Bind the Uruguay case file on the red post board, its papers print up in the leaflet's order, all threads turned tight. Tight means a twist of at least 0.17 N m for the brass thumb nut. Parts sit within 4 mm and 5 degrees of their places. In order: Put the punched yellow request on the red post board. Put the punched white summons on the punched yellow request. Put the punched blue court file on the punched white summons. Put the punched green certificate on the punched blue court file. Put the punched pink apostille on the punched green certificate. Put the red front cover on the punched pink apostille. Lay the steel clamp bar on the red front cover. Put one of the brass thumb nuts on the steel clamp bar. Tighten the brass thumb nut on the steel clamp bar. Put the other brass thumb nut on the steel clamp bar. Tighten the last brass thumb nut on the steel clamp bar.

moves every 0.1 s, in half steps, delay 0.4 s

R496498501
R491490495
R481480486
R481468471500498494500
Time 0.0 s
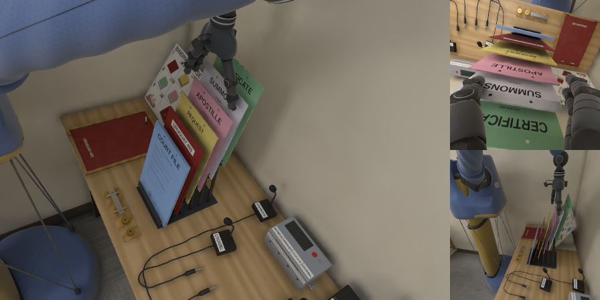C547 R514634435500600500436500577152t500408677i515590678m485590678e511513330

R491458453500494485500
R502448436499490481500
R512440424499486477500e464494418
R520436418497486474500e463500414
R523438415495488474500e463506414
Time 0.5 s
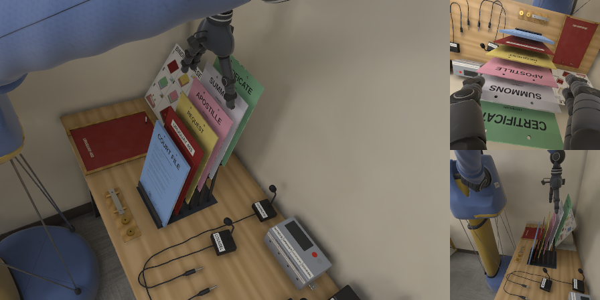C547 R512628429505600500435503576152t500408677i515590678m485590678e507511323

R528442414493488475500e464514416
R531446415493490475500
R534450420492490477500e458512425
R535454425492492479500e449494435
R536456429490492478500e443488439
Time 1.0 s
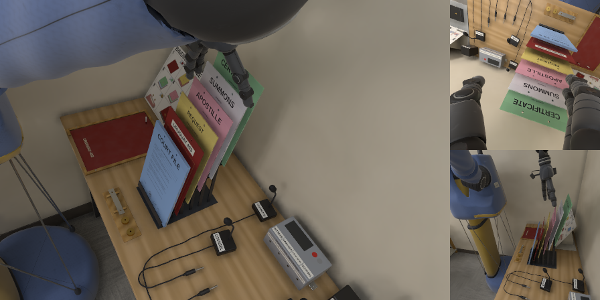C547 R519612407527596501428519567152t500408677i515590678m485590678e496511300

R538458428490492478500e441492441
R543458427490492478500e441498439
R546452424490494478500e441500439
R549448421490494478500e442506441
R550448423489494480500e441504445
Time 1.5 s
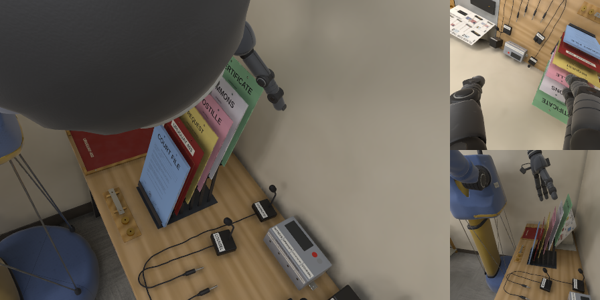C547 R530601386544590499428536559152t500408677i515590678m485590678e482511281

R548448424487496480500e430486456
R546450422487496480500e408462466
R543450419487496481500e391448474
R538450413487496481500e389450480
R538454409485496481500e412482467
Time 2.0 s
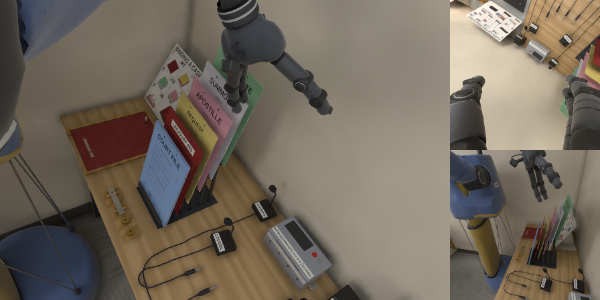C547 R544588365559580495432553551152t500408677i515590678m485590678e465509267

R535460402485496481500e437520452
R532468399486498483500
R525474395484498485500
R515478394483498487500
R504484395483500487500
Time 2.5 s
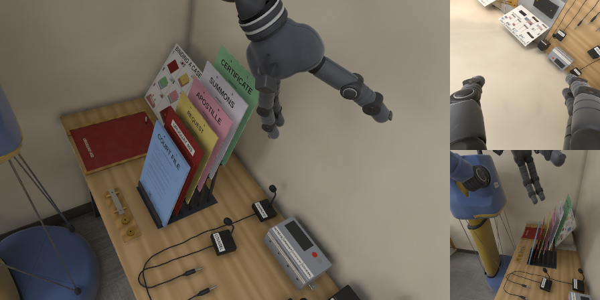C547 R555577342572569489440569541152t500408677i515590678m485590678e441501260

R494492394483500489500
R488502394480500490500
R483510395482500490500e425546457
R480518404483500493500e430544462
R481520417485500495500e439546465
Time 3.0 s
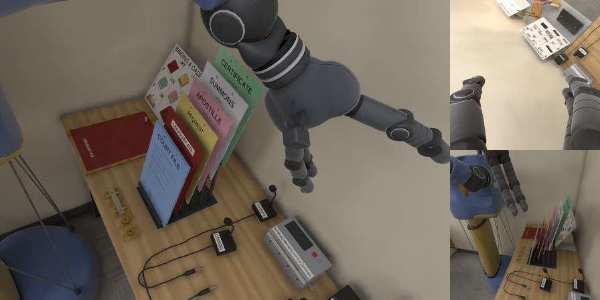C547 R559573313579559482447580529152t500408677i515590678m485590678e426513245

R485518439489500497500e464556466
R489514459492502498500e479548473
R495506482e494528486
hold
hold
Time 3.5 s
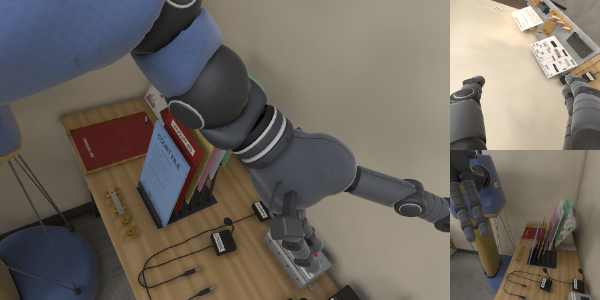C547 R555578289582551475452586517152t500408677i515590678m485590678e409525235

hold
hold
hold
hold
R497496503
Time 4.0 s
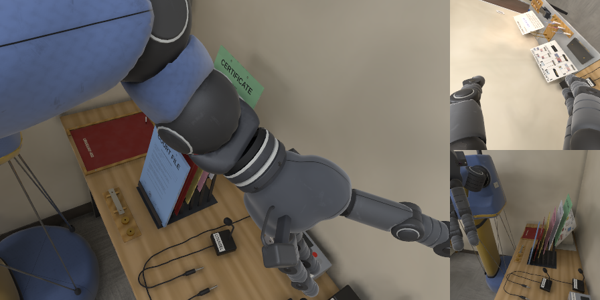C547 R555579287582550473452586516152t500408677i515590678m485590678e408528234

R496494505
hold
hold
hold
Rt500492496i500500499m500500499
Rt500504501i500487504m500487504
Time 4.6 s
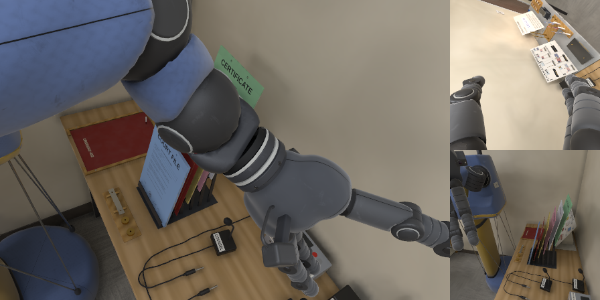C547 R555578287582550473452586516152t500408677i515590678m485590678e408527234

Rt500521508i500483505m500483505
Rt500521508i500483505m500483505
Rt500521507i500483504m500483504
Rt500514503i500483503m500483503
Rt500511502i500483502m500483502
Rt500507501i500483501m500483501
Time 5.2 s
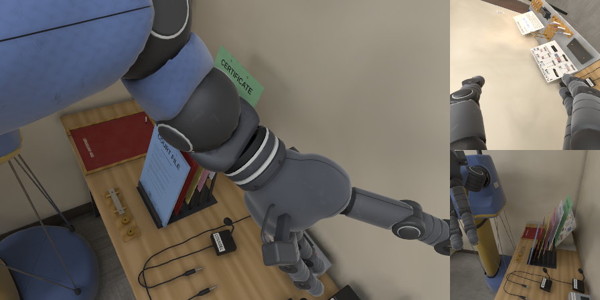C547 R555578287582550473452586516137t500418681i515577682m485577682e408527234

Rt500507500i500483500m500483500
Rt500507500i500483500m500483500
Rt500507500i500483499m500483499
Rt500508499i500483498m500483498
Rt500509499i500483497m500483497
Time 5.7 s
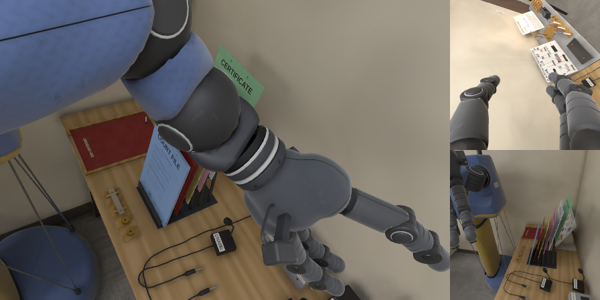C547 R555578287582550473452586516096t500437685i515555686m485555686e408527234

Rt500508498i500483496m500483496 B496501504
Rt500509498i500484496m500484496 B489504512
Rt500509498i500484495m500484495 B481507522
Rt500509497i500484494m500484494 B473510530
Rt500509497i500485494m500485494 B466512538
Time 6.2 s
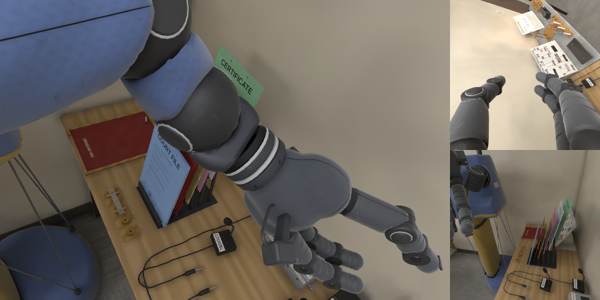C547 R555578287582550473452586516053t500450684i515526683m485526683e408527234

Rt500508497i500485493m500485493 B459514545
Rt500508496i500486492m500486492 B452516553
Rt500506497i500486492m500486492 B447517558
Rt500504498i500488492m500488492 B442518563
Ri500491493m500491493 B438519568
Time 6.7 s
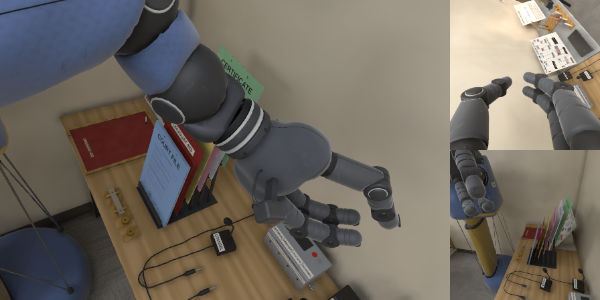C547 R551578305585550482451586511015t500464680i515502675m485502675e411527236

Ri500494494m500494494 B435520572
Ri500496495m500496495 B433521573
Ri500496495m500497495 B433521573
Ri500497495m500497495 B433520573
Ri500497495m500497495 B434520572
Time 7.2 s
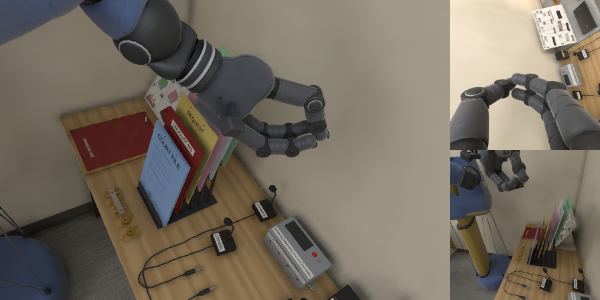C547 R538579341586551502449586499000t500471677i515484664m485484664e418527243

Rt500503499i500497495m500497495 B437520570
Rt500504498i500497495m500497495 B441519565
Rt500505497i500497494m500497494 B445517560
Rt500505497m500497494 B450516554
Rt500505497i500497494m500497494 B456515548
